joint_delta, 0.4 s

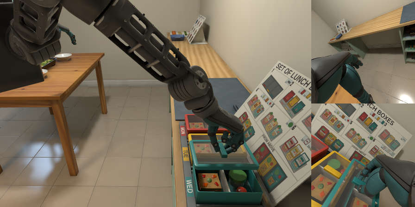R joints 17 127 -68 103 83 -12 56, 292 -744 110, 0 1 -100, 69 -72 -1, 11, tips 15 34 124, 23 59 126, 7 60 125, -10 43 56. L joints 63 112 -54 141 82 -58 39, 380 382 238, 0 0 -100, -100 0 0, 96, tips 15 12 123, 21 -106 124, 4 -106 125, -13 -107 122. Torso joints 319. Base. Camera -177 -972 495, 62 65 -44, 71 -70 -3

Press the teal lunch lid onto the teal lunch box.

R558469421440656523292489t502517494i499491496m500493497r500500500 L500499501500499499501500 B500500500
